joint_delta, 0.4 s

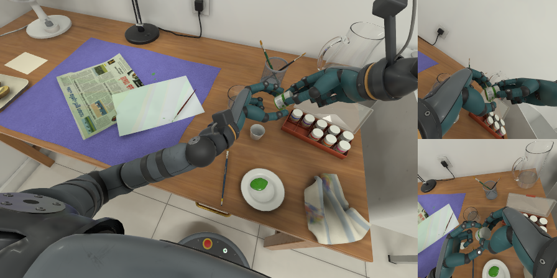R joints 65 46 -49 110 75 -76 85, 467 -57 969, -15 70 -69, 93 -14 -35, 25, tips 16 26 124, 24 66 125, 6 66 125, -10 43 56, -22 42 51. L joints 19 29 -49 125 -25 -41 133, 460 -36 950, 45 -88 -14, -89 -43 -15, 39, tips 15 -20 124, 24 -74 125, 7 -74 125, -10 -40 66, -21 -39 60. Torso joints 653. Camera 119 22 1280, 50 17 -85, 32 -95 0

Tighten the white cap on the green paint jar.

R500500500500500500500485t501518495i499490498m500493498r500500501l501500501 L504500500500506497498488t500494500i500506500m500507500r500500500l500501500
